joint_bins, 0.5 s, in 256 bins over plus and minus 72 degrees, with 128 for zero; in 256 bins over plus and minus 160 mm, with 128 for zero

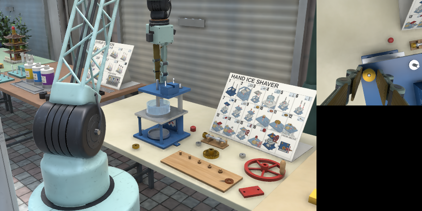R joints 64 32 97 0 51 -135, 365 -698 269, 0 0 -100, -94 33 0, 39. Torso joints 31. Base. Camera -679 415 686, 65 -68 -35, -73 -68 -3

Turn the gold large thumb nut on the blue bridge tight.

128 128 128 128 128 78 30 128 128 128 128
